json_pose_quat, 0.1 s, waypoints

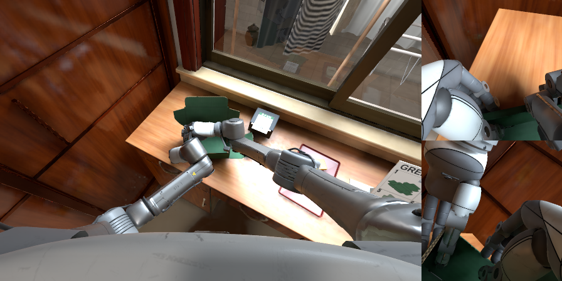R 589 124 71, 12 60 -79, -5 80 60, 11, tips 16 38 134, 25 64 136, 7 66 136, -11 64 131. L 536 141 30, 48 -20 -86, 14 -95 30, 5, tips 17 -40 134, 25 -59 133, 7 -65 133, -11 -65 131. Base. Head 2 58. Camera 116 1 817, 53 2 -85, 4 -100 0
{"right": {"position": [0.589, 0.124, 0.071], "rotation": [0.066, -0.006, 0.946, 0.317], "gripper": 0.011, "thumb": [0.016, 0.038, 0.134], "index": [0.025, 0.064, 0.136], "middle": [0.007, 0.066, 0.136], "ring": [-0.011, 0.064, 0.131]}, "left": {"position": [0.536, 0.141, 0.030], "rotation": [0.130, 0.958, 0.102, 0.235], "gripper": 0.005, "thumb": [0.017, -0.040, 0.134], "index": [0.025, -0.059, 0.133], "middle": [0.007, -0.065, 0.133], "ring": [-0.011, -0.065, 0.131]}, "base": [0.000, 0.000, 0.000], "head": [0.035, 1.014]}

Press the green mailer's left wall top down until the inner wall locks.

{"right": {"position": [0.588, 0.120, 0.048], "rotation": [0.063, -0.003, 0.953, 0.296], "gripper": 0.000, "thumb": [0.017, 0.038, 0.134], "index": [0.023, 0.051, 0.132], "middle": [0.006, 0.048, 0.130]}, "left": {"position": [0.536, 0.142, 0.021], "rotation": [0.131, 0.959, 0.103, 0.231], "gripper": 0.000, "thumb": [0.013, -0.070, 0.120], "index": [0.022, -0.046, 0.129], "middle": [0.006, -0.062, 0.132], "ring": [-0.011, -0.062, 0.130]}, "head": [0.032, 1.012]}
